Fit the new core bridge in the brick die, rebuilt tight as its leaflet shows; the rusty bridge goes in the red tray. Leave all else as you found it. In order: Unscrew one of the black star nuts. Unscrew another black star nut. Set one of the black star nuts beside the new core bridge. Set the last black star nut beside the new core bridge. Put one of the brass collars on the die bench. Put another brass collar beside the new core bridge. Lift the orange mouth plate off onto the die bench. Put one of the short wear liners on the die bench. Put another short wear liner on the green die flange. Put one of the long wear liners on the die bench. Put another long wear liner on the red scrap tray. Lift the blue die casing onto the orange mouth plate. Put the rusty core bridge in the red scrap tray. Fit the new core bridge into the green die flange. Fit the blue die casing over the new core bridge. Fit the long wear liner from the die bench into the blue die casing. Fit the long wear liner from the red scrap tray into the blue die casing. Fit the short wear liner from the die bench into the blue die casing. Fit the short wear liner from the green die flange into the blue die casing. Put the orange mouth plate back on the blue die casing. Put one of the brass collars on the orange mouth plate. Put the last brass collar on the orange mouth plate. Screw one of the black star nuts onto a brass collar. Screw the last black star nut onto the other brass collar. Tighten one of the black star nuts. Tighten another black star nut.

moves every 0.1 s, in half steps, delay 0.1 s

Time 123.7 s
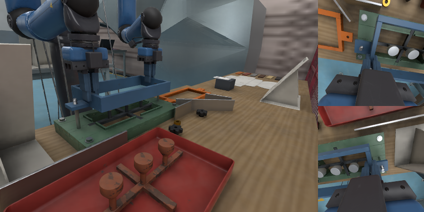C521 R455537357501600500437500422010e389490402 L491537420500600500437500422010e455490491

R497498502 L500498503499502498500
R498504501 L500502503
R498500501 L500500503
R498494501
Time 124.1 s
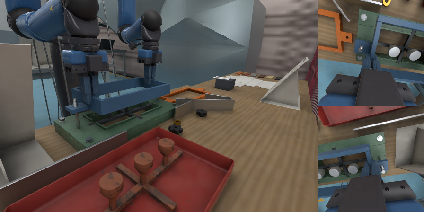C521 R455540357501600500437500423010e389490402 L491540420500600500437500423010e455490491

hold
hold
hold
R498504501 L500502503
R498520501 L500518503
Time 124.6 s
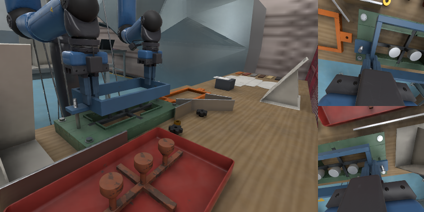C521 R455541357501600500437500423010e389490402 L491541420500600500437500423010e455490491

R497530502 L500530503
R498534501 L498532501
R498528501 L500528503
R498520501 L501518502
